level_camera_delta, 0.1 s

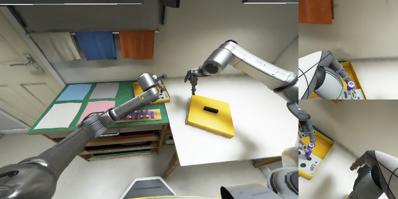R 246 386 493, 0 100 0, -6 0 100, 74, tips 9 -10 133, 17 112 134, 7 47 80, -11 44 71. L 89 435 555, 57 80 20, 25 7 -97, 5, tips 16 -35 134, 17 -65 136, 7 -48 69, -11 -46 61. Base. Head -4 45. Camera 564, 0 71 70, 100 0 0

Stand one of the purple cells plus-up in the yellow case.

R500500500500500500499t500500500i500500500m500500500r500500500 L501515515496493492495t502487496i502513495m500500500r500500500
